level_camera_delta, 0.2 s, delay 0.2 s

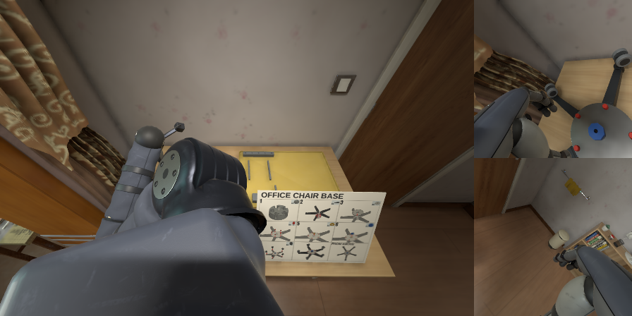R 490 238 -245, 0 100 0, 95 0 32, 96, tips 15 -12 123, 21 106 124, 4 106 125, -13 107 122, -28 104 102. L -302 517 439, 0 100 0, 74 0 -68, 62, tips 15 -8 124, 23 -85 125, 7 -85 125, -10 -40 66, -21 -39 60. Base. Head 72 48. Camera 770, 0 74 67, 100 0 0

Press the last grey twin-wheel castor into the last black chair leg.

done
